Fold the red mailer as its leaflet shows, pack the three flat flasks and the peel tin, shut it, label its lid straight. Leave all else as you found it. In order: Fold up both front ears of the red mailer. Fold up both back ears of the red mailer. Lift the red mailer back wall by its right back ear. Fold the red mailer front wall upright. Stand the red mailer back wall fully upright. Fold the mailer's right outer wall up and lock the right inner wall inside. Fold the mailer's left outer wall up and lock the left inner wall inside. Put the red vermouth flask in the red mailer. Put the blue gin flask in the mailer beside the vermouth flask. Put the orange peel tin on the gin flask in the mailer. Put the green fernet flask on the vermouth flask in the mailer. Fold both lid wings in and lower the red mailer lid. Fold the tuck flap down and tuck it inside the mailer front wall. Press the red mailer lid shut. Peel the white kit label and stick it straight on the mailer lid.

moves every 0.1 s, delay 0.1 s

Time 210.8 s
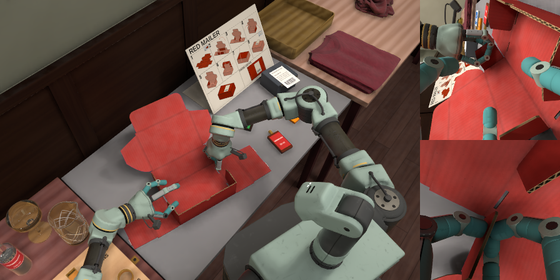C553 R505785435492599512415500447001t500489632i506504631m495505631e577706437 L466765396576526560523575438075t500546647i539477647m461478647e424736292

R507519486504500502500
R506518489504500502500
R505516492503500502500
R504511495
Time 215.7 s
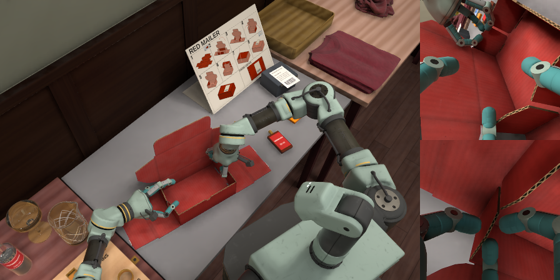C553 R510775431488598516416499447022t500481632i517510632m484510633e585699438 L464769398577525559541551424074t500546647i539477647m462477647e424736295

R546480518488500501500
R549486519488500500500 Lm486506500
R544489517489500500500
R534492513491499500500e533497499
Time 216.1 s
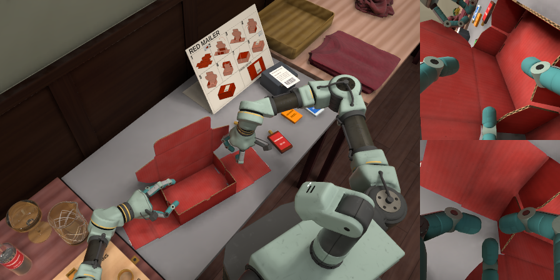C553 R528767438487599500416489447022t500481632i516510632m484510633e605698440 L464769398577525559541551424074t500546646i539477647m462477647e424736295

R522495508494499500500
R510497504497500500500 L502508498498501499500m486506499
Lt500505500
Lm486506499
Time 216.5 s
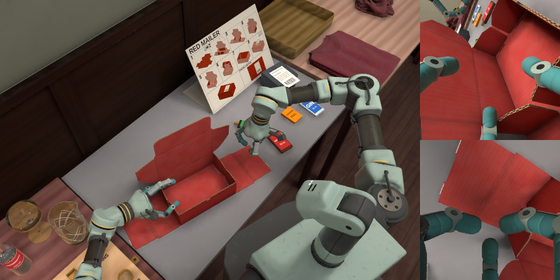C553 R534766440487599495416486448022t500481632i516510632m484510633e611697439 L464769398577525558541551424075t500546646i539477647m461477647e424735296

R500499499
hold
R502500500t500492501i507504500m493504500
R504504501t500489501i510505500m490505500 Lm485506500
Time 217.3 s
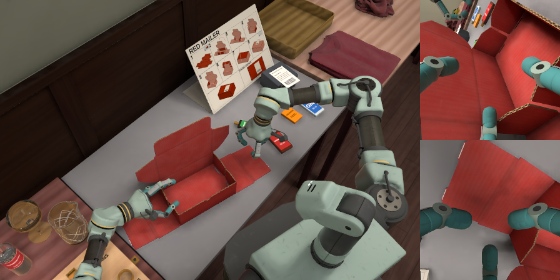C553 R537770441485599493416484448043t500471633i526515633m474515633e615700439 L464769398577525558540551424075t500546647i539477647m461477647e424735296

R516525507496500503500
R514527507497500503500
R512527506
R509527504
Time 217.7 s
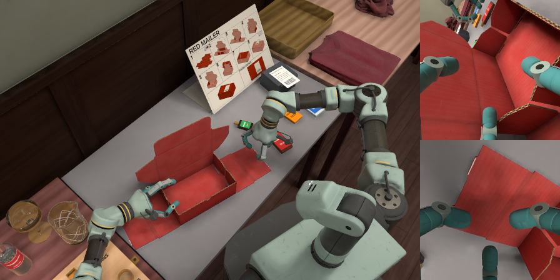C553 R542779443482598489417478449044t500470633i526515633m474515633e621707437 L464769398577525558540551424075t500546647i539477647m461477647e424735296

R506523502 Lt500504500
R503517501500500500500
R501510501 Lt500503500
R501504500
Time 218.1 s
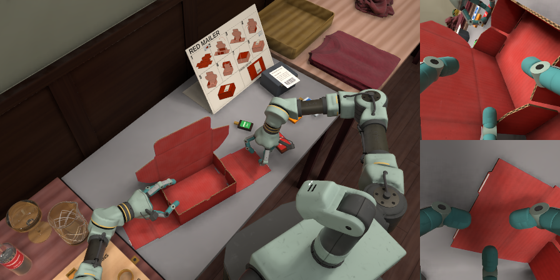C553 R544788444481598488417478449044t500470633i526515633m474515633e622711437 L464769398577525558540551424075t500546647i539477647m461477647e424735296

Lm483506499
hold
hold
hold
hold
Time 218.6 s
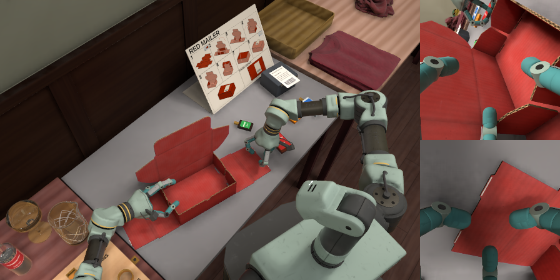C553 R545788444481598488417478449044t500470633i526515633m474515633e622711437 L464769398577525558540551424075t500546647i539477647m461477647e424735296

R499499500
R498499500 Lt500503500
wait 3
R500504500
R499509500500499500500
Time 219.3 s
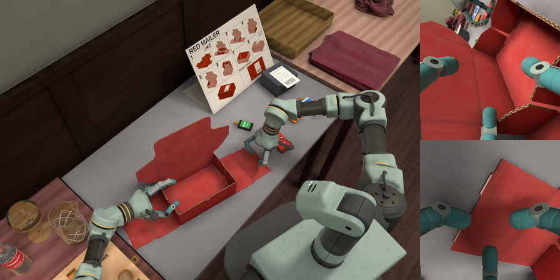C553 R544788444481598488417478449044t500470633i526515633m474515633e621711437 L464769398577525558540551424075t500546647i539477647m461477647e424735296

R499513500 Lm482506500
R499513499
R498511498
R496507497
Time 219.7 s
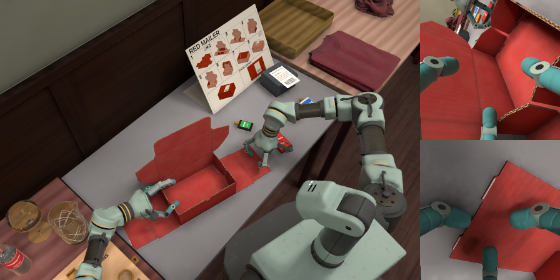C553 R544793444481598488417478448044t500470633i526515633m474515633e620714437 L464769398577525558540551424075t500546647i539477647m461477647e424735296

R495501497 Lm483506499
R494498496t500499500
R495493496 Lm483506498
R496488497
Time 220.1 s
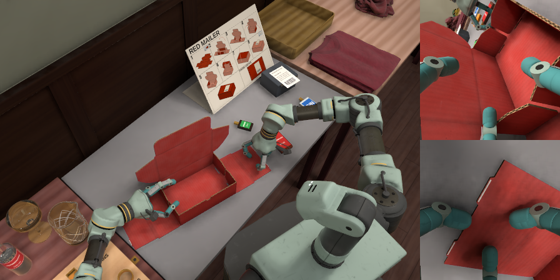C553 R542794443482598488417478448045t500468633i526515633m474515633e619714437 L464769398577525558540551424075t500546647i539477647m461477647e424735296

R496482497
R494478496t500503499
R491475494
R488474492t500505499e491484503
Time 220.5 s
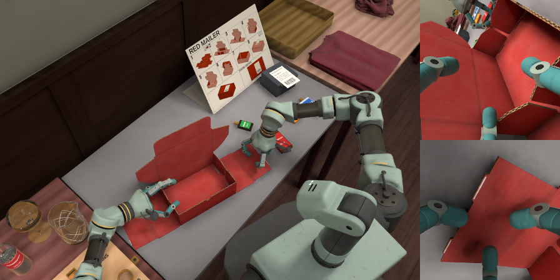C553 R541788443482598488417478448046t500466634i526515633m474515633e618711438 L464769398577525558540551424075t500546647i539477647m461477647e424735296

R484475489t500506498e489486503 Lm483506499
R481477487t500507498e486489503 Lt500502500
R479481486t500508497e482492503
R477484484499499501500t500508498
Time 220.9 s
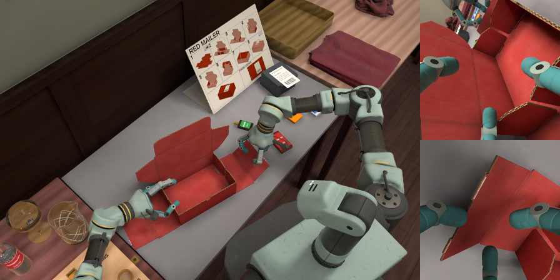C553 R536779440482598489417478449046t500467633i526515633m474515633e614706439 L464769398577525558540551424075t500546646i539477647m461477647e424736296

R475488483t500507499 Lm483507499
R475492483
R478495485t500501502
R483497489t500499502
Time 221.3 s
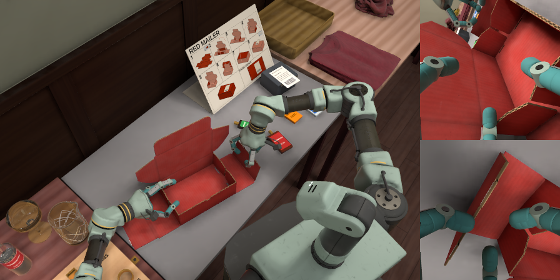C553 R528775434481597488417478448041t500475630i526515633m474515633e607705440 L464769398577525558540551424075t500545646i539477647m461477647e424736296

R492499495t500498502
R502500501t500498502
R515502510t500497502
R525503516
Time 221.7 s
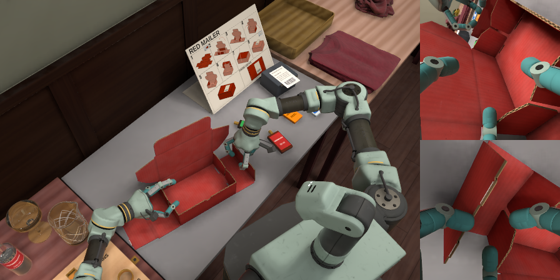C553 R525774433481597488418478448042t500474632i526515633m474515633e607705440 L464769398577525558540552424075t500545646i539477647m461477647e424736296

R531502520t500496502
R531499519
R526491516t500498500 Lt500503501
R519485512t500500499
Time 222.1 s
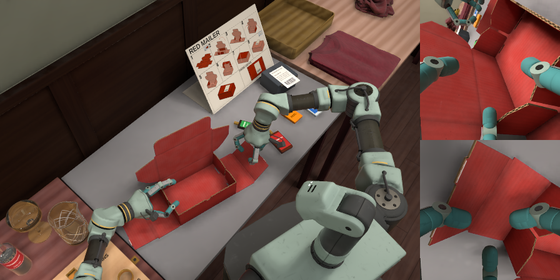C553 R537774440481597488418477448044t500470634i526515633m474515633e617704438 L464769398577525558540551424075t500545647i539477647m461477647e424736296

R510487507
Lt500503500
hold
hold
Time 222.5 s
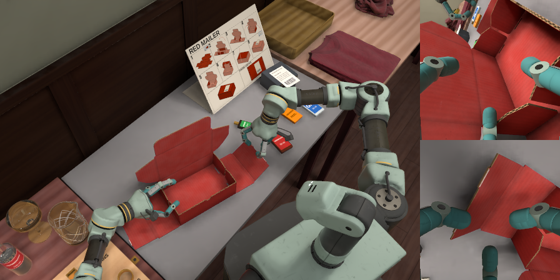C553 R540771442481597488418477448044t500470633i526515633m474515633e620702438 L464769398577525558540551424075t500546647i539477647m461477647e424736296

R505499503501500499500t500496503i507504506m493504506
R511498508502500498500t500491511i509505512m491505512
R519498515504500497500t500488513m492505511
R524499519505501496500i507504508m493504508
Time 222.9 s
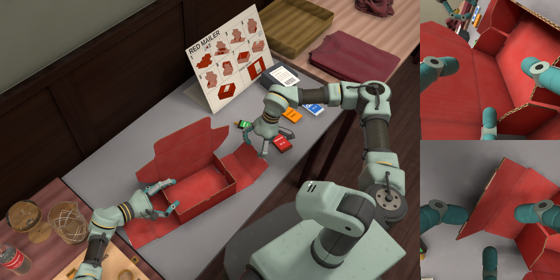C553 R543771445483598490417480448063t500462642i535520643m465520643e622701437 L464769398577525558540551424075t500546647i539477647m461477647e424736296

R526504520505501495500 Lm482508499
R524509517504500495500t500498501m498501502
R518512513503500495500
R512512508502500496500
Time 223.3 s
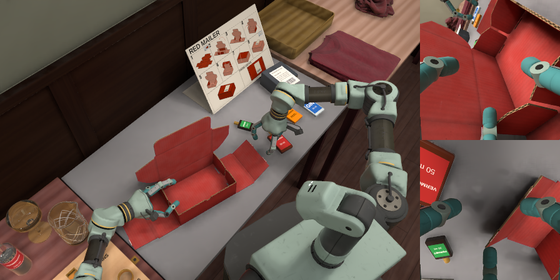C553 R553774452489599495416488447072t500457647i539522646m462522647e626701436 L464769398577525558540552424075t500546647i539477647m461477647e424736296

R506509504t500499500
hold
hold
Lt500502499m483508498
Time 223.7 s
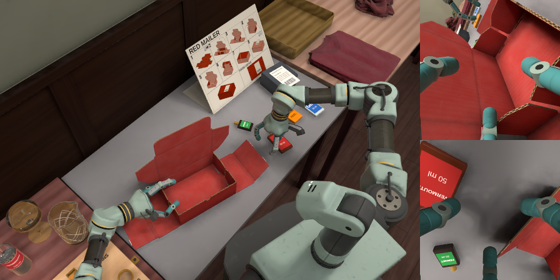C553 R554776453491599496416490447072t500456646i539522646m462522647e626702436 L464769398577525558540551424075t500546647i539477647m461477647e424736296

hold
R499500499
R499505498
R498513498 Lt500503501
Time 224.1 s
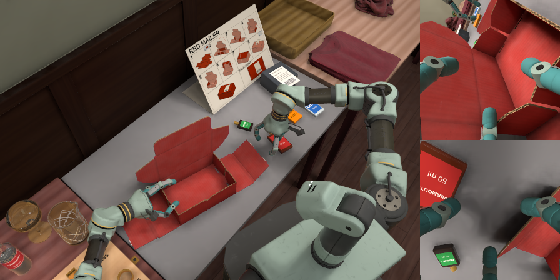C553 R554777453491599496416490447072t500456646i539522646m462522647e626702436 L464769398577525558540552424074t500545646i539477647m461477646e424736296

R498523498e495511501
R496529498500500501500e491512502
R493527495499500502500e493514501
R489519492498500505500
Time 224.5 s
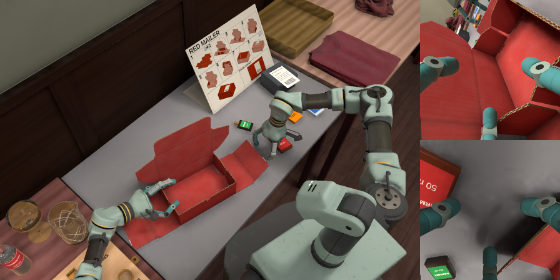C553 R553787452490599496416489447072t500456646i539522646m462522647e623707437 L464769398577525558540552424074t500546646i539477647m461477646e424736296

R483504488497500509500
R479493485495500514500
R475485483493500517500 Lm482507500
R475484482492500519500
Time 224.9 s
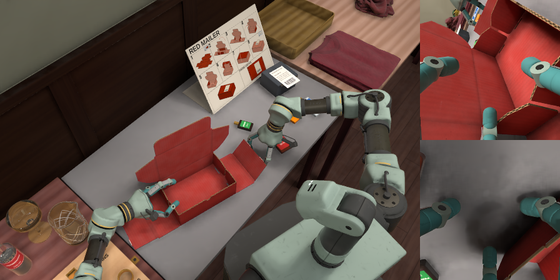C553 R545786447475596490419473448072t500456647i539522646m462522647e626711436 L464769398577525558540552424075t500546647i539477647m461477646e424735296

R474484482491500521500
R475485483490500523500
R475485483489500525500
R476486484489500527500i499501500
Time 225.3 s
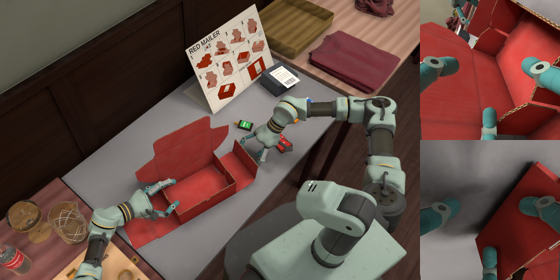C553 R535780440449583479431445453071t500456647i538519646m462522647e631717433 L464768398577525558540552424076t500546647i539477647m460476647e424735296

R476488484489500528500i499503501
R476490484489500526500i500504501 Lt500501500m484509498
R475493482491500521500i500505501
R474495480494501514500 Lm484509498
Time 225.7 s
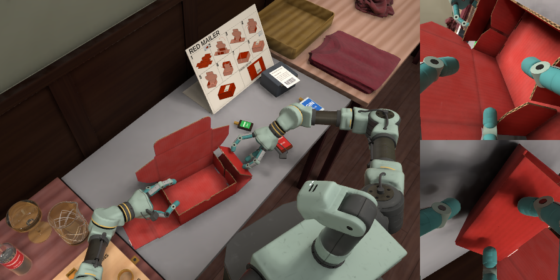C553 R524775434424557469455419463071t500456647i537522646m462522647e634727430 L464768398577525558540552424075t500546646i539477647m460477647e424735296

R474496479499500504500i500503501 Lm484509498
R474494480503500493500
R475492482507500483500i502500501
R475491484510500475500e451458523
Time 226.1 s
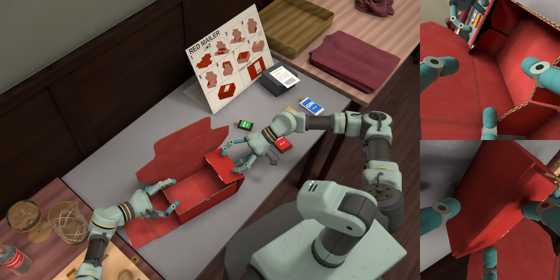C553 R516773428428562470450423461072t500456647i536526647m462522647e627725433 L464769398577525558540552424075t500546646i539477647m461477647e424735296

R475493485513500472500i502498500e438452522
R475496486513500471500i502497500 Lt500501501
R477502488512501473500i502497500
R481507490511501475500i502497500
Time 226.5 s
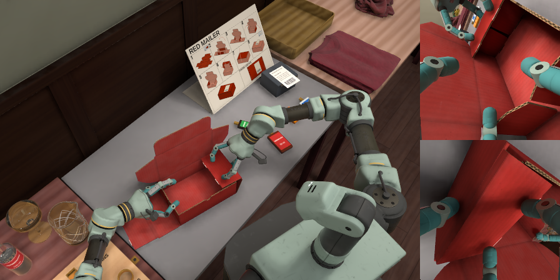C553 R507773423458589482425455451074t500454647i539523647m462522647e604709440 L464769398577525558540552424075t500546647i539477647m461477646e424736296

R487515493509501480500t500502500
R492521496507500484500t500504499i496497499m504498499
R496526497506500486500t500508499i490495498m509495498
R497526498506500486500t500512498i485492497m514492497 Lt500501500
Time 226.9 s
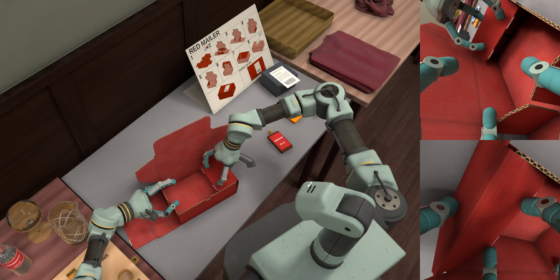C553 R505779422476597490418474448068t500456646i536521646m465520646e586704439 L464769398577525558540552424075t500546647i539477647m461477646e424736296

R497523498506500487500t500509499i490494498m509495498 Lt500501499
R497517498504500489500t500506500i496497499m503498498
R498510497t500502500i503501500m497501499
R499505498t500501500i505502500m495503500 Lm484509499
